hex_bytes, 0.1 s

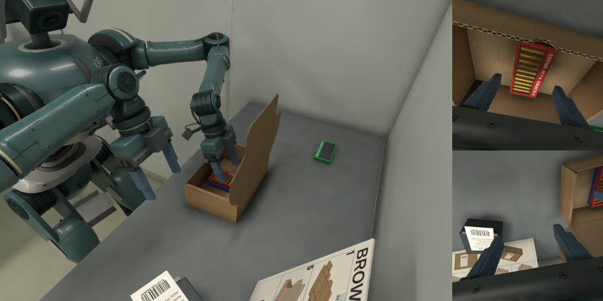R -120 396 417, 31 94 -14, 43 -1 90, 78. L 21 530 607, 30 94 -15, 44 0 90, 80. Base. Camera 596, 2 60 80, 100 -3 0

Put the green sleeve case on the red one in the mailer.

8008008008008008004AF7FC86C76A7E082879646C800800800
